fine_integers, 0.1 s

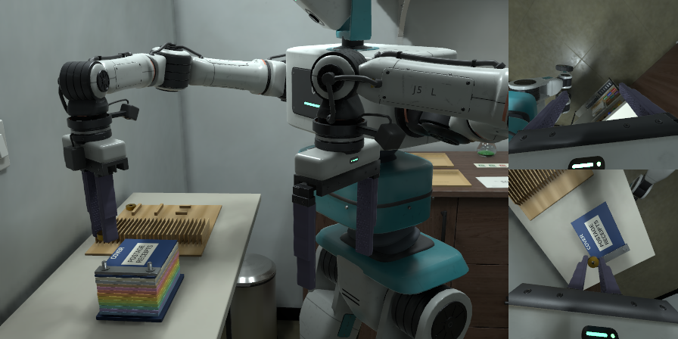R 569 -39 146, -1 0 -100, -29 96 1, 25. L 321 290 164, 0 0 -100, 96 28 0, 122. Base. Camera 732 829 505, -45 -85 -29, -88 48 -3
56882,-3942,14641,4629,-30976,-65,2540,32086,28993,16395,18831,25102,2,12213,0,0,0

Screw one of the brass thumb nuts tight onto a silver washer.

57991,-1803,13490,4901,-31027,-89,2084,32075,28986,16390,18829,25099,-18,12213,10,-8,-3
